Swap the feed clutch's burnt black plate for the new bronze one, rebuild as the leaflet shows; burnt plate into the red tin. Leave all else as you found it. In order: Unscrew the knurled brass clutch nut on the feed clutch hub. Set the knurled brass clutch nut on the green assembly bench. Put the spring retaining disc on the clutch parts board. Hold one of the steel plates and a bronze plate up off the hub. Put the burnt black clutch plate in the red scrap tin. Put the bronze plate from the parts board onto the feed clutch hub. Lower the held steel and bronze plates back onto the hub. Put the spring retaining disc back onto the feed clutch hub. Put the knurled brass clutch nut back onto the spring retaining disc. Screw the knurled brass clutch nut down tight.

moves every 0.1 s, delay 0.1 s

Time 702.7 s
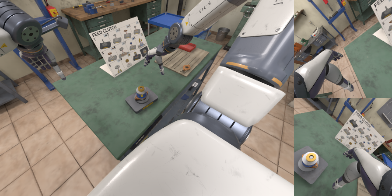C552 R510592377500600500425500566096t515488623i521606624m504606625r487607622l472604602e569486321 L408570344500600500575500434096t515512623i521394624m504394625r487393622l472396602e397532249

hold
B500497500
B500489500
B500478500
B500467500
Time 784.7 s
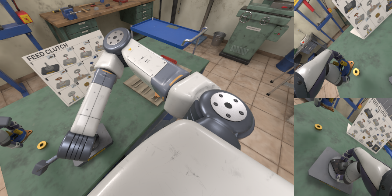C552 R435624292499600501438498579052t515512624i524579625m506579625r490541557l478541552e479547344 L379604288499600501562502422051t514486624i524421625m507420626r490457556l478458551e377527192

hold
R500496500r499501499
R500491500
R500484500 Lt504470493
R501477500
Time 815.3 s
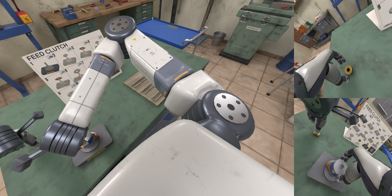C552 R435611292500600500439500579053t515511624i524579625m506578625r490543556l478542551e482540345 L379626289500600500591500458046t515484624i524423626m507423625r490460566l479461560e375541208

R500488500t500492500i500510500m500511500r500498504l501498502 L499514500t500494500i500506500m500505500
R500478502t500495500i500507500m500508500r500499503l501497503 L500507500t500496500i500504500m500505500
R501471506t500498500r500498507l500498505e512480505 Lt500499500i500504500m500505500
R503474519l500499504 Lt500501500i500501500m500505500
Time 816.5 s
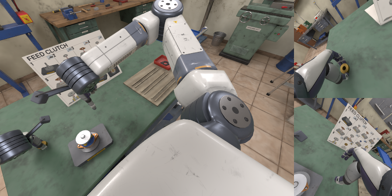C552 R439593326500600500438500579069t515505624i524589626m506589625r490540566l479539560e519531360 L379632290500600500591500458029t515476624i524431625m506432625r491460562l479461556e375544210

R506489556 Lr500500497l500500498
R507492556
R507494556 Lt501487497r499499497l500499498
R506498550e524505500 Ll500499498
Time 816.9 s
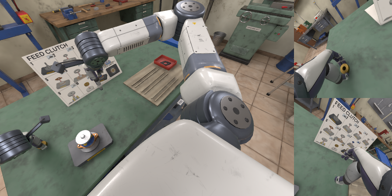C552 R442588350500600500438500579069t515505624i524589626m506589625r490540566l478539560e535534362 L379632289500600500591500458029t515476624i523432625m506432625r491460559l479460553e375544210

R505499544e517502499 Lt501486497
R504499532 Lr500499499l500499499
R503500520 Li499507499m500506498r500498499
R501500509
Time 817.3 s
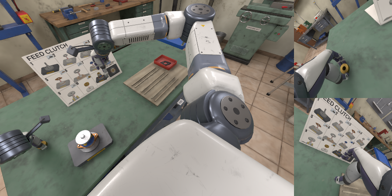C552 R445588368500600500438500579069t515505624i524589626m506589625r490540566l478539560e543535361 L379632289500600500591500458029t515476624i523432625m506432625r490459557l478459551e375544210

Lt500485496i499508498
hold
hold
hold
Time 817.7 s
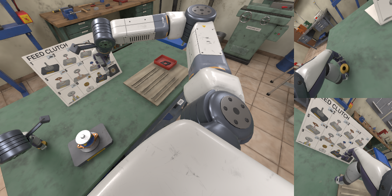C552 R445588370500600500438500579069t515505624i524589626m506589625r490540566l478539560e544536361 L379632290500600500591500458029t514476624i523432625m506432625r490458556l478458551e376544210

L500494500
L502487500500499500500
L510478500500496500500
L521473500500492500500
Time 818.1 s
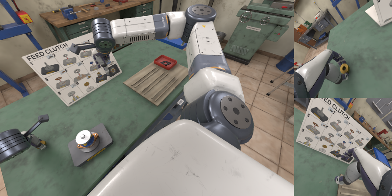C552 R445588370500600500439500579069t515505624i524589626m506589625r490540566l478539560e544536361 L379630290500600500591500458029t514476624i523432625m506432625r490458556l478458551e376543210

L533470502500487500500t502484496i499509498m500508497e507484521
L543472503499483500500e509484530
L547472503499481500500t502483496e513487537
L548474502499481500500e515490538
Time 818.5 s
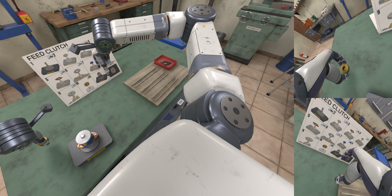C552 R445588370500600500439500579069t515505624i524589626m506589625r490540566l478539560e544536361 L391619290500600500597500474028t514476624i524432625m506432625r490458556l478458551e378537217

L549475502500480500500e518491540
L550477502500480500500e521490541
L551482502499480500500e527485544
L552487502499479500500e531487545
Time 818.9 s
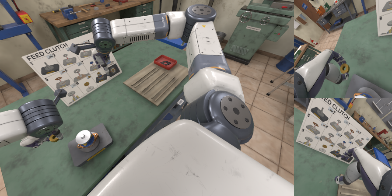C552 R445588370500600500439500579069t515505624i524589626m506589625r490540566l478539560e544536361 L411608291499600501600501501028t514476624i524432625m506432625r490458556l478458551e385533232

L549493503500480499500e534485541
L543498502500483499500e533488535
L531500501499487500500e525492525
L520500500499492500500e516495515
